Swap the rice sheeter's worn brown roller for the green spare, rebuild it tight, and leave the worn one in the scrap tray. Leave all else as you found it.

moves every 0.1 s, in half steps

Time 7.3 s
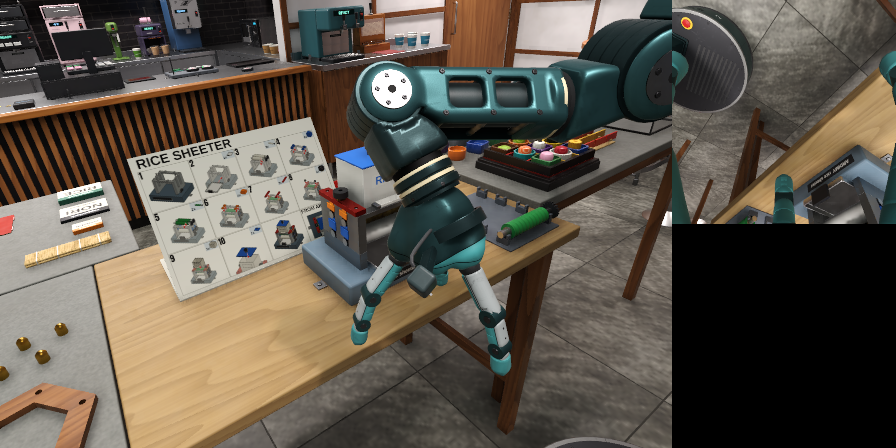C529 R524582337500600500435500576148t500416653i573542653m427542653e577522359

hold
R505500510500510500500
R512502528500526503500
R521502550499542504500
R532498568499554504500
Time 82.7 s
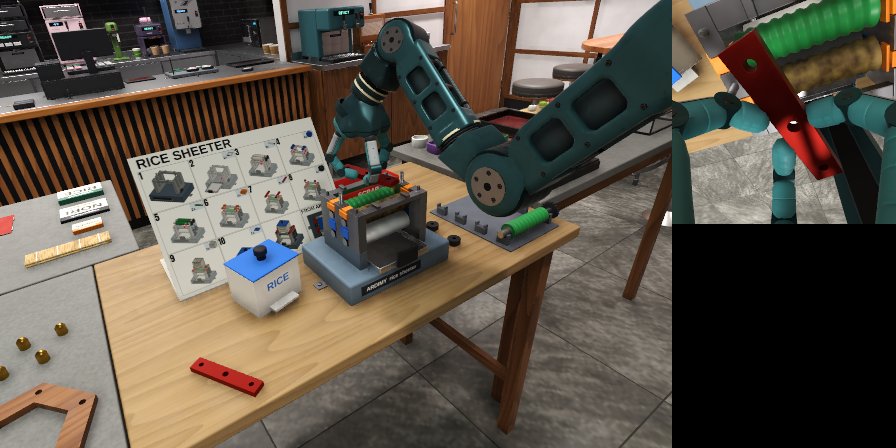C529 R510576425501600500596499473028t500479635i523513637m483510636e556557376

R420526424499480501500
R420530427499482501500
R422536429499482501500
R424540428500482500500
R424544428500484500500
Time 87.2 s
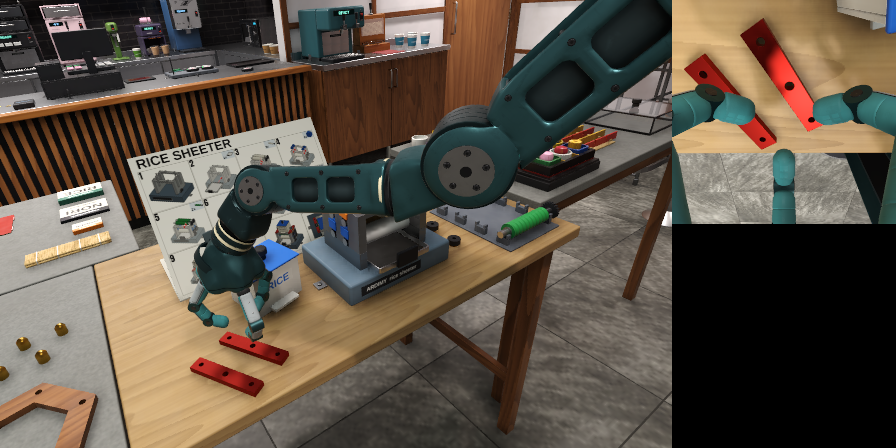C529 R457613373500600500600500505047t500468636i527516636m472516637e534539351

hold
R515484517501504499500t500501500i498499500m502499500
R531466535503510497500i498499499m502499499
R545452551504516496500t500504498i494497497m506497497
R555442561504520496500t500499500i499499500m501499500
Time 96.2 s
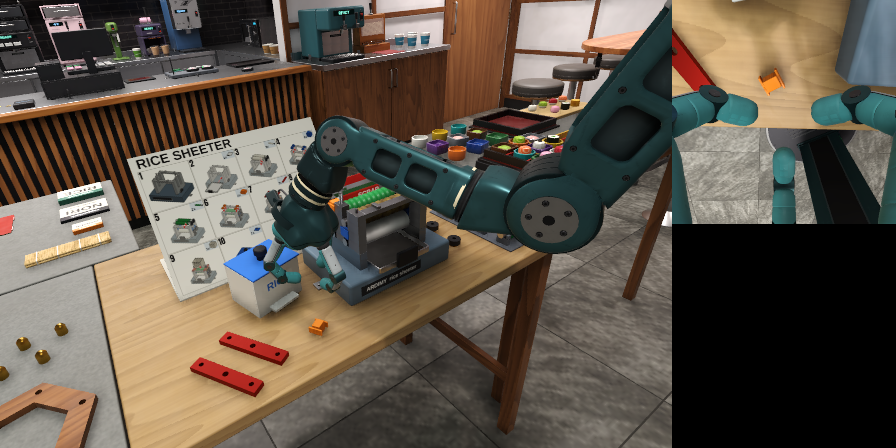C529 R487599387502600509599496515043t500470636i527515636m474515636e558553349

R541428561493486504500
R550438567494484503500
R557448571494484503500
R563456573494484503500
R567464572494484503500
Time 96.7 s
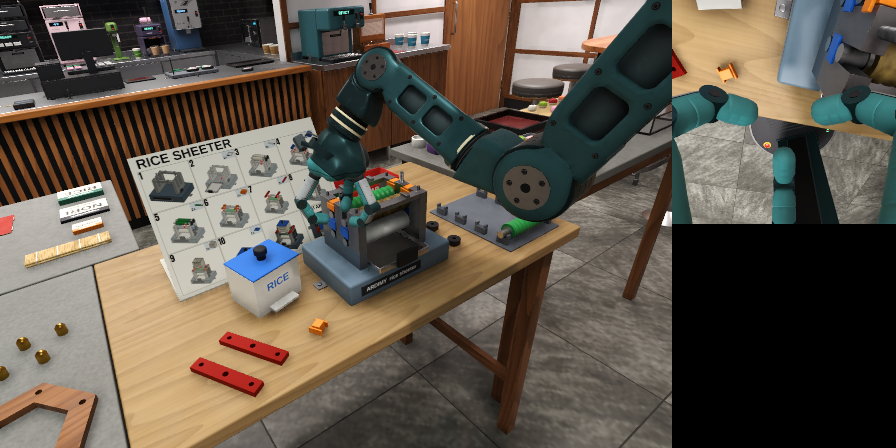C529 R499584402497600504596501528043t500470636i527515636m474515636e560550362

R570470572494486503500
R571474573494488503500
R571478573496490504500
R573484574496494504500
R573492574496496504500
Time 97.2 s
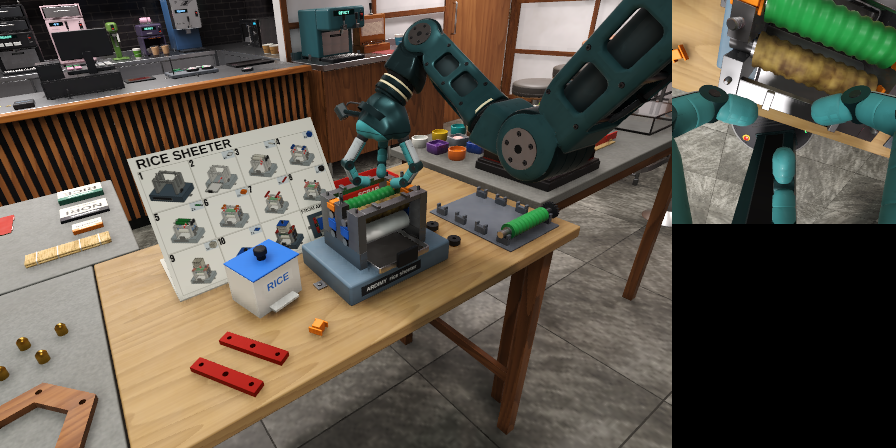C529 R519577424492600499592508539043t500470636i527515636m474515636e566545376

R571502576493496504500
R567512572493494504500
R553524558494490506500
R534534540497484506500
R518536522500480506500
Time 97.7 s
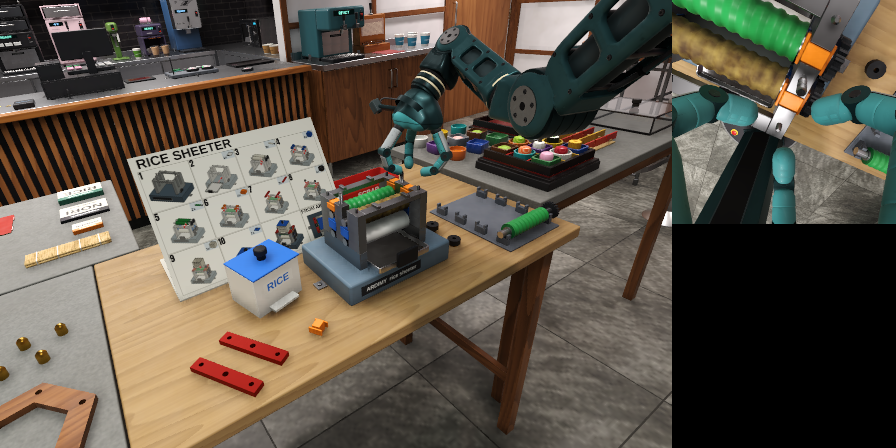C529 R534581441487599492588515546043t500470636i527515636m474515636e572536390

R507532510502480504500
R501528501
R500526500
R500526500
R500524500
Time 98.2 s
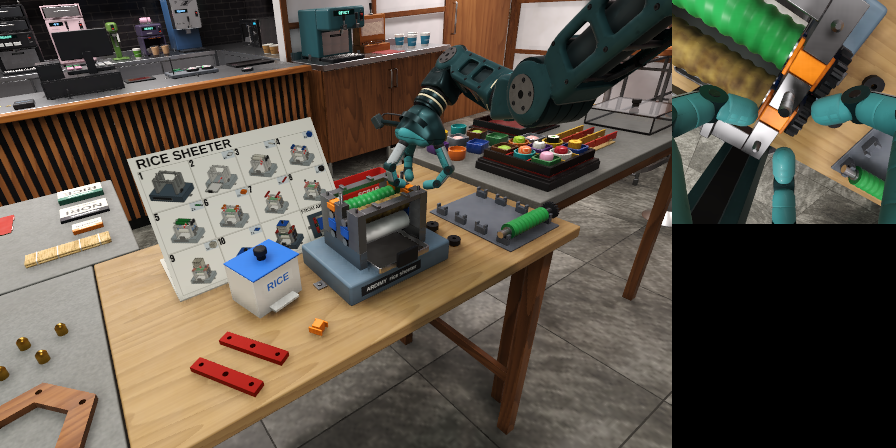C529 R535588442486599491583516553043t500470636i527515636m474515636e573533392

R500514500
hold
hold
Rt500503500i498499500m502499500
Rt500505500i496498500m504498500
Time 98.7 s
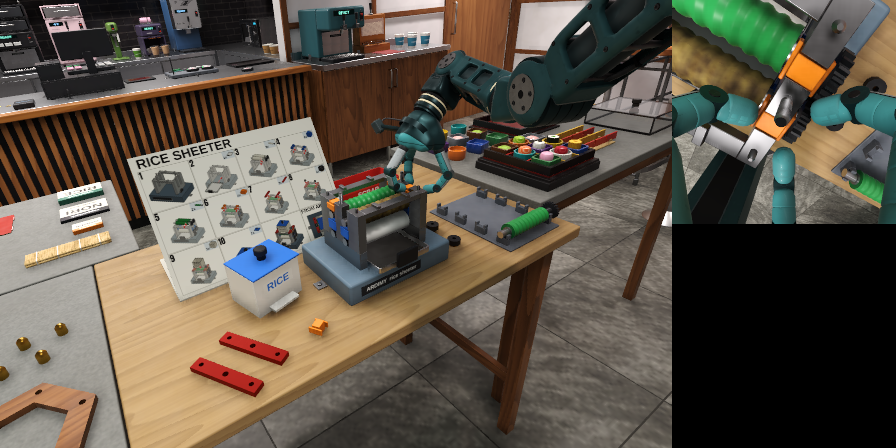C529 R535591442486599492583516553042t500471636i526515636m475515636e573533392

Rt500505500m504498500
Rt500499500i496498500m504498500
R500500500i496498500m504498500
Ri496498500m504498500
Ri496498500m504498500
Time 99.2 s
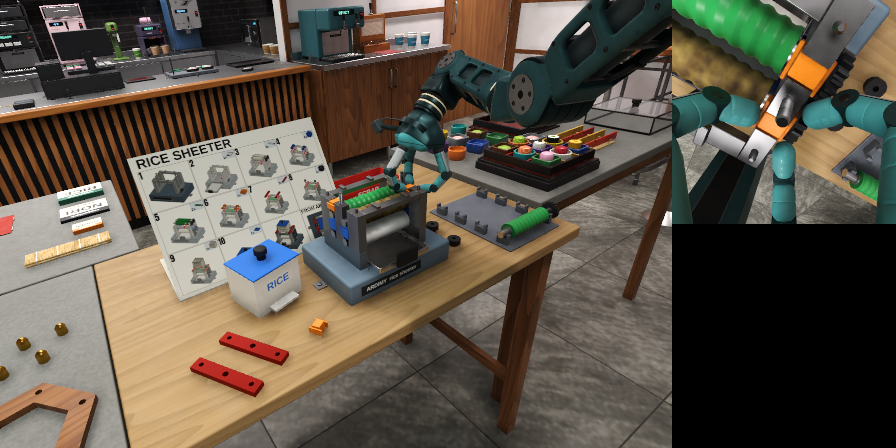C529 R535590442486599492583516553034t500472636i521512636m480512637e573533392

Ri496498500m499500500
Ri495497500
Rm500500499
Ri496497500
Ri496497500
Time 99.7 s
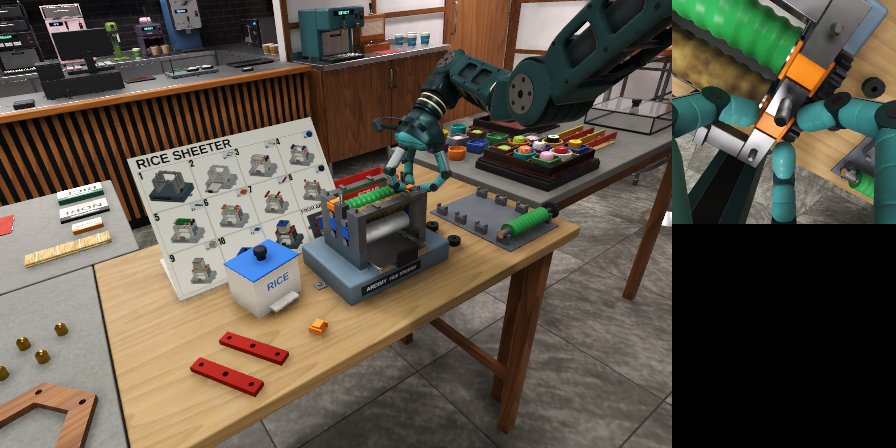C529 R535590442486599492583516553031t500472636i517510636m479512636e573533392

Ri496497500
Ri496498500
Rt500502500i500500501
Rt500506499i496498498m504498498
Rt500508497i493496495m508495496
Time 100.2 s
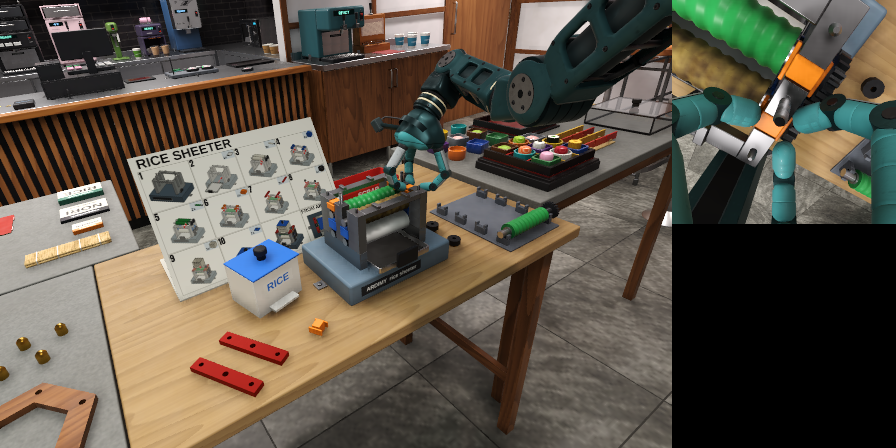C529 R535590442486599492583516553027t500473637i514508636m481511635e573533392

Rt500510495i490494492m510494494
hold
hold
Ri490494493
hold
hold
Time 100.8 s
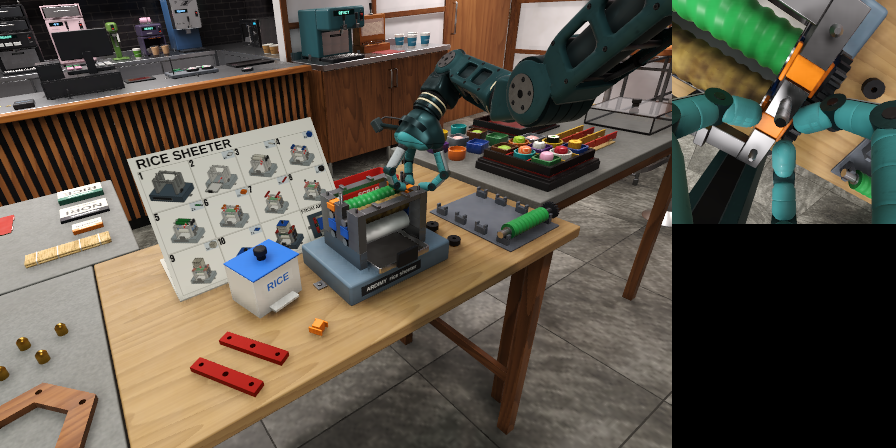C529 R535590442486599492583516553026t500473637i514508636m482510635e573533392

hold
hold
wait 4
R501498496
R501492496
R501486496
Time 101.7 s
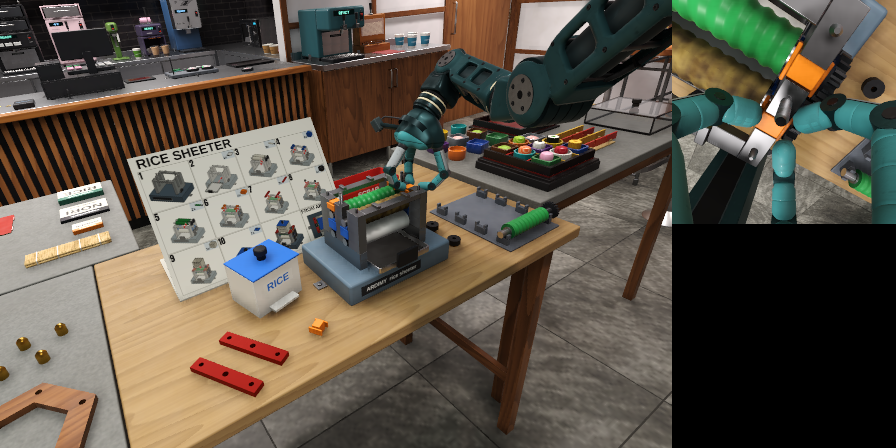C529 R535590442486599492583516553026t500473637i515508636m482510635e573533392

R501482496
R501472496
R501464496i489494493m509497495
R504466496499506499500i489494493m509497495
R506474497499514499500t500508495i491495494m507498496
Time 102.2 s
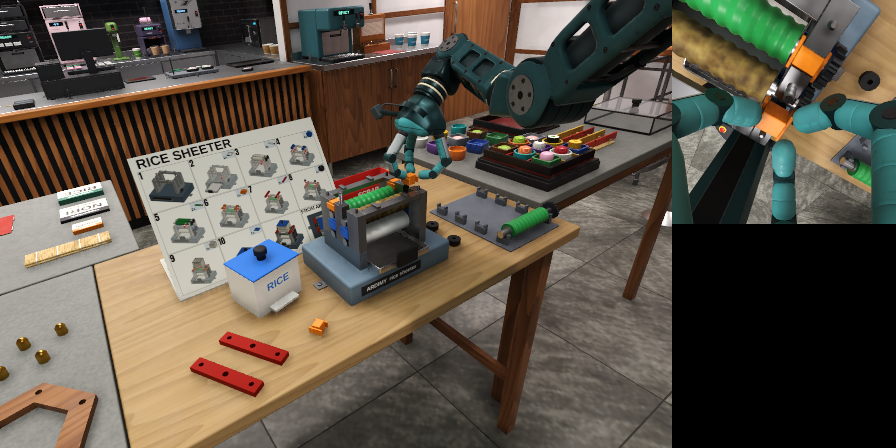C529 R535583442487599491584516552026t500473637i514508637m482510635e573534392

R507484496497518500500t500507496i492496495m506499497
R510488495497520500500i492496495m506499497
R515490493497520497500i492496495m506499497
R522492488497520497500i492496495m506499497
R539502479496524499500i492496495m506499497
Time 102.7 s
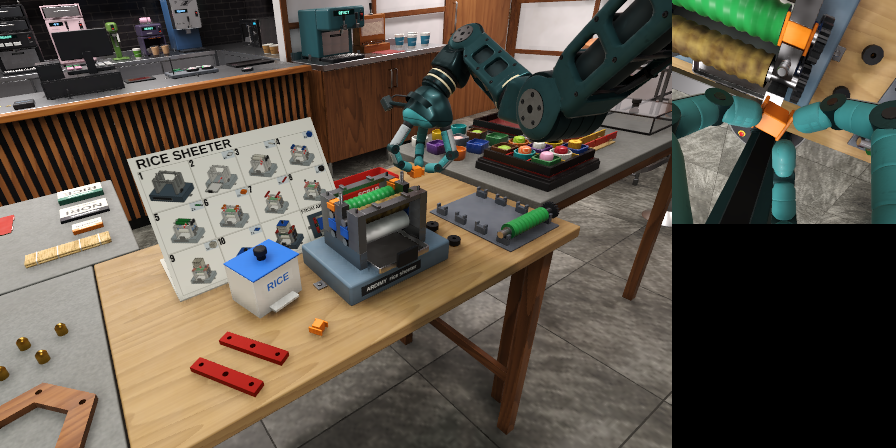C529 R539579440486599492592516536026t500473637i514508637m482510635e576538388

R556512473497528500500i492496495m506499497
R571530466499524499500i492496495m506499497
R580548462499518499500i492496495m506499497
R574566468500506500500i492496495m506499497
R563580477503496500500i492496495m506499497
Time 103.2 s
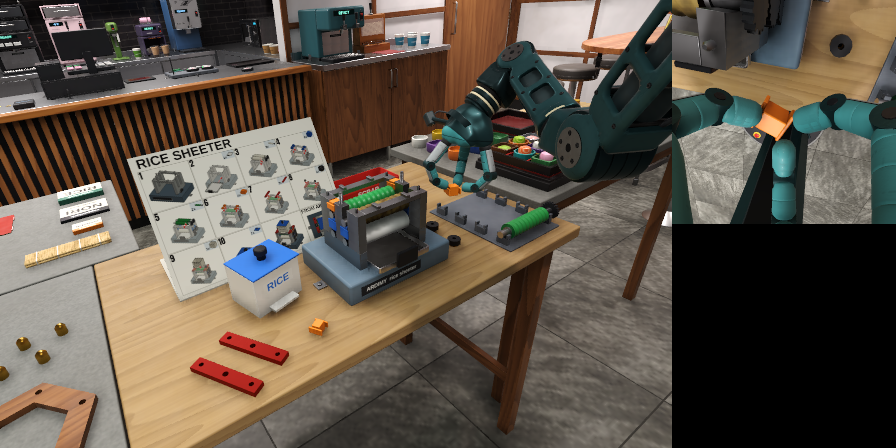C529 R557589432485599493597516519026t500473637i514508637m482510635e585549375

R548590487503494500500i492496495m506499497
R537598493503496500500i492496495m506499497
R532600495503498500500i491496495m507499497
R529596489504496501500t500508495i490496494m508499496
R521584490504488501500t500509495i489495493m509498496
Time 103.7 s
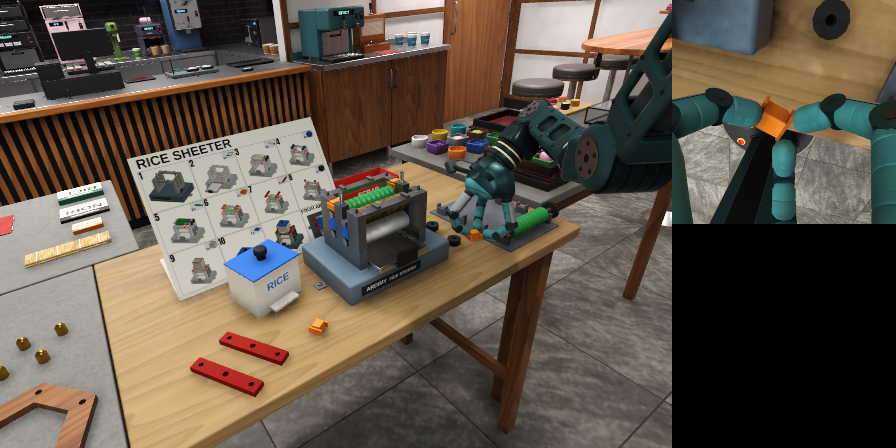C529 R567614429484599495596517523026t500473637i514508637m482510635e589551371

R511568494504484501500t500509494i489495492m509498495
R503546500503490500500i489495492m509498495
R500532500i489495492m509498495
R499516501t500508495i490496493m508499496
Rt500506496i492496494m506500497
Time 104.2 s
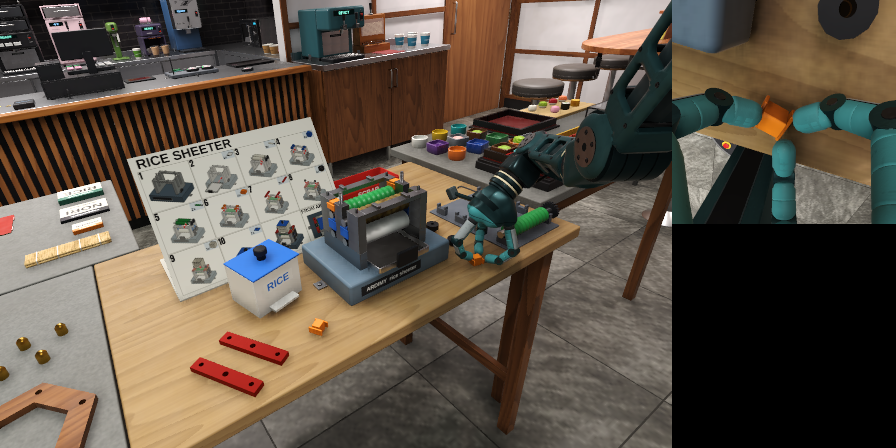C529 R569626428484599495594517530026t500473637i514508637m482510635e590548375

Ri492497494m506500497
Ri492497494m506500497
R500500500t500505497i494497496m505500498
Rt500502499i498499499m502500499
Rt500499500i501500501m500500499
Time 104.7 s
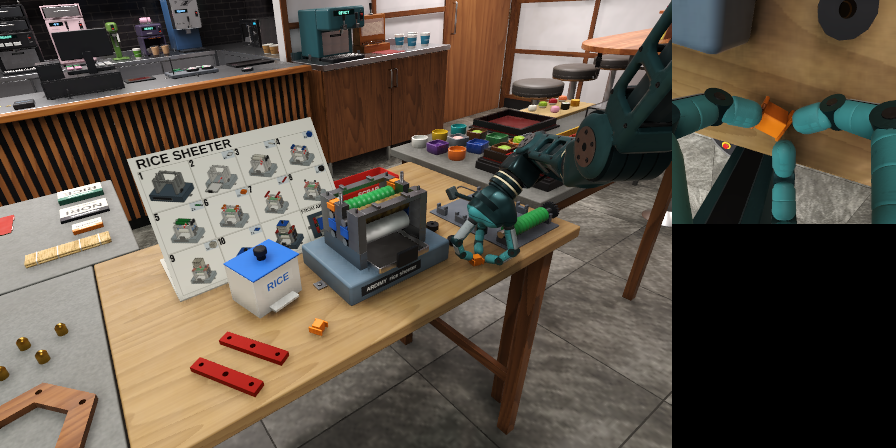C529 R569626428484599495594516530026t500473637i514508636m482511636e590548375

Rt500498500i502501501m499501500
Rt500497500m498501500
Rt500497500i504502500m497502500
Rt500495500i511506500m494504501
Rt500498500
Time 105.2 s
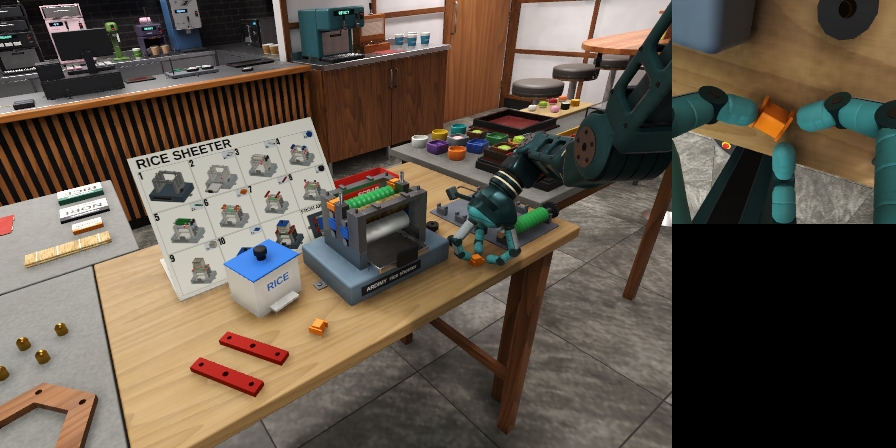C529 R569626428484599495594516530032t500470637i517510637m479512635e590548375

R500496500t500501500i507504500
R500480500t500502500
R500464500
R499464499500502500500
R499472499499504499500
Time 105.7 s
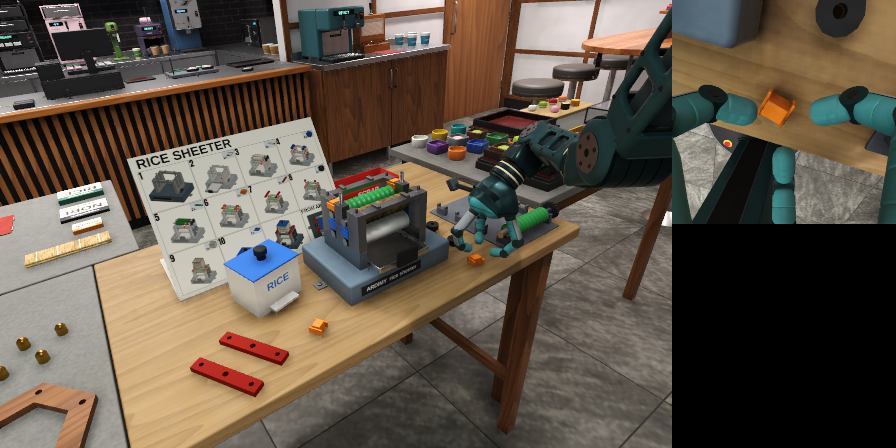C529 R569621428484599496594516530043t500470637i526515637m475514636e590550372

R499484499499504499500
hold
hold
hold
R499474499501506499500t500496502i504503503m495503503
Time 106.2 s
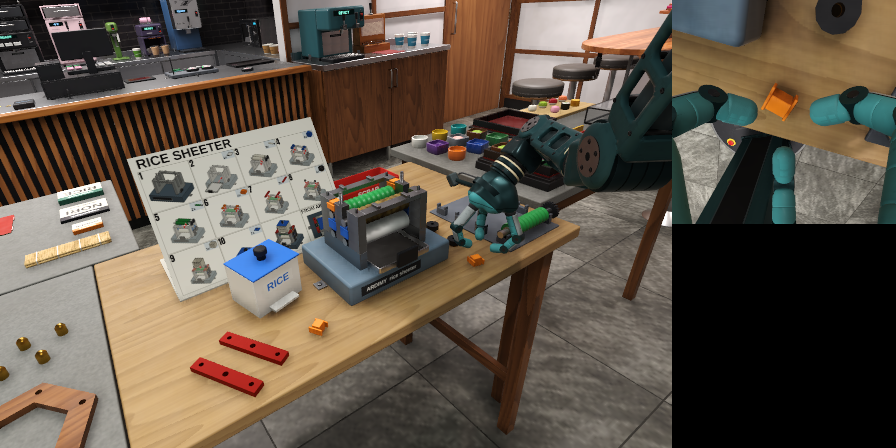C529 R569618428485599495595516527043t500470637i526515637m475515636e590550372

R494444497500512497500t500493508i509505511m490506511
R487420493498516496500t500486515i513508515m486508515
R478406488497518494500t500483513i515509512m485509512
R460404481498516493500t500482507i515509505m485508506
R444410480500510494500t500483502i515509502m485508502
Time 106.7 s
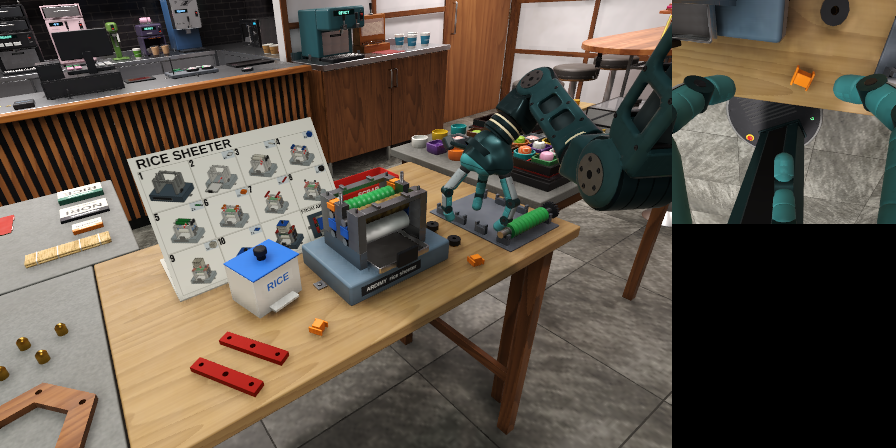C529 R562595425489599497598511514089t500447653i546527652m454527652e587553365

R430420481500506494500t500482500i515509500m485509500
R422428484501502493500t500481500i516509500m484509500
R412436488501500493500t500481500i516509500m484509500
R406446491501502496500t500484500i513508500m487508500
R401462494501504496500t500490499
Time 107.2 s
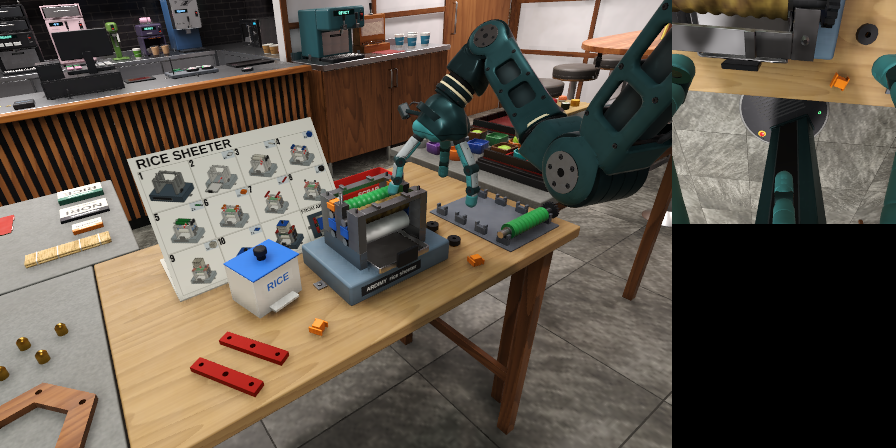C529 R540578422495600499599505511145t500419653i570540653m430540653e578552367

R399482496501508493500
R414500498501510493500t500500499
R436516500503510494500t500501500
R466526501
R489532500
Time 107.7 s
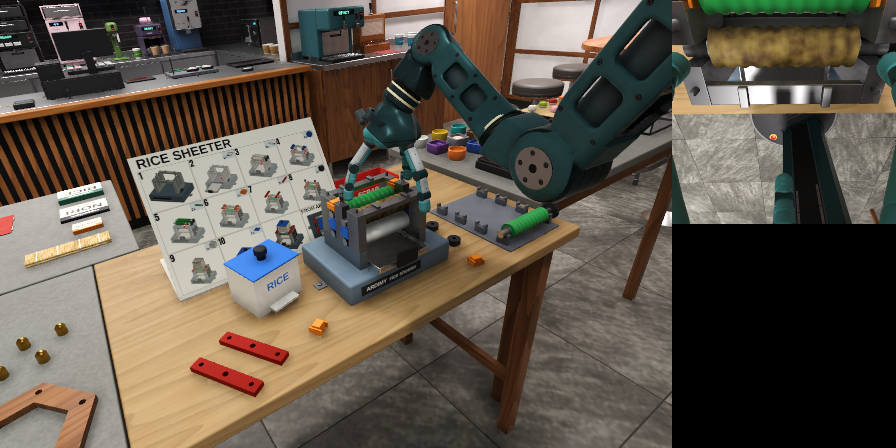C529 R523581421501600500600499504148t500417652i571541653m429541653e568549369

R501534499
R503534500
R501532501
R501530499
R501518499
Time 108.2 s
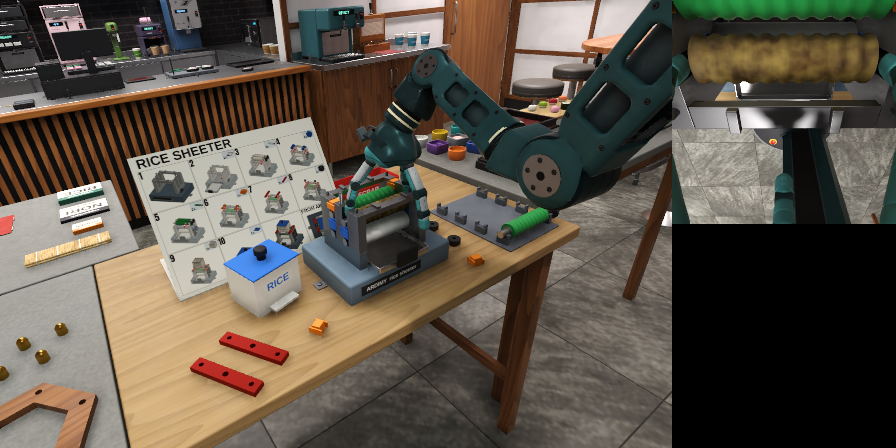C529 R523589422500600500600500505148t500417652i572542652m429541653e569551366

Ri499499500
R501502499
hold
Ri497498500m502499500
Ri492495500m507496500
R501502499499500499500i488493501m510494500
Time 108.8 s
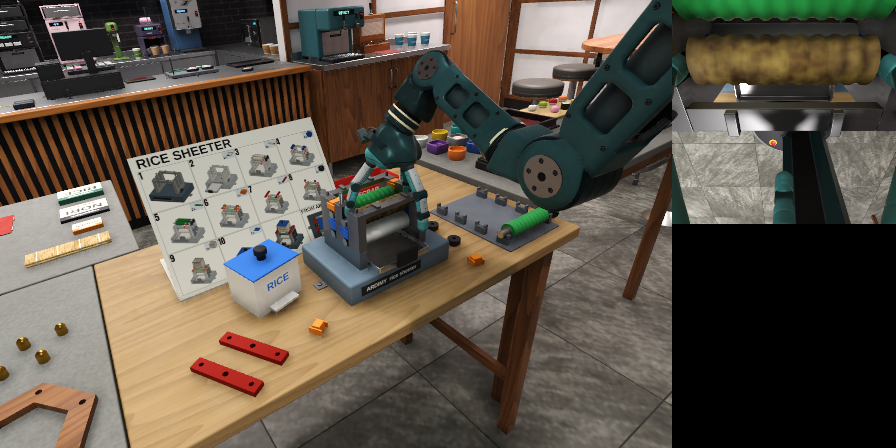C529 R523589422500600500600500505144t500417652i570540651m434538653e569551366

Ri499499501m509495500
R500500497m509495499
R498500496499502499500m509495500
R501502496m510494500
Rm511494500
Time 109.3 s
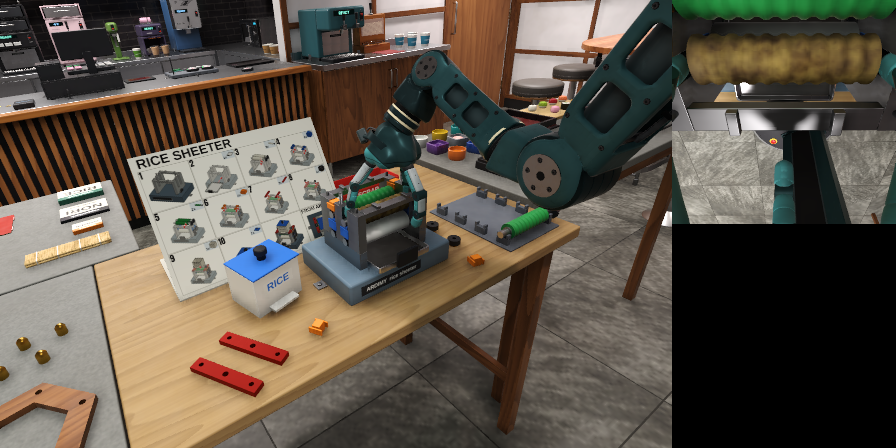C529 R523589421500600500600500505134t500417652i572541652m448530653e569551366

Rm510494500
Rt500506501i494497502m502499500
Rt500514503i484491505m508495500
Rt500522504i474485505m516491498
Ri474485505m517490498
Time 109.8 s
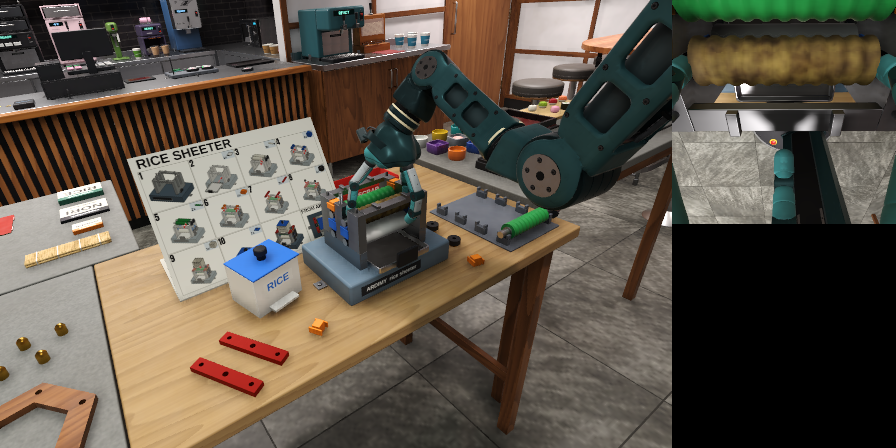C529 R523589422500600500600500505117t500421653i569540653m464521652e569551366

R504502496t500514503i482490504m505497499
R503494494t500519501i478487502m503498499
R503482494t500521501i477487502m503499499
R503468494i475486502m505497499
R504454496t500521502i474485502
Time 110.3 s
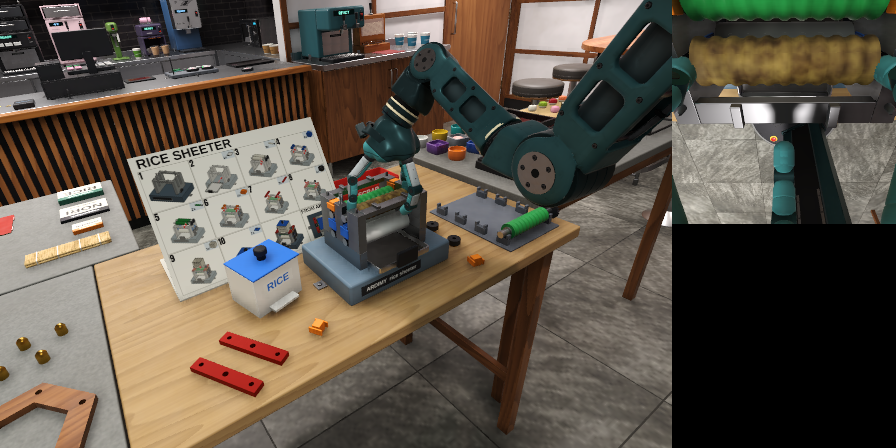C529 R523585422501600499600499504109t500423652i568539652m471517650e569550367

R504446496t500522503i473485503m504498499
R503440497t500523503i472484503m504498499
R501430499503496503500t500524502i470483502m504498498
R500420506506492508500t500525502i469483502m504498498
R500432508507484510500
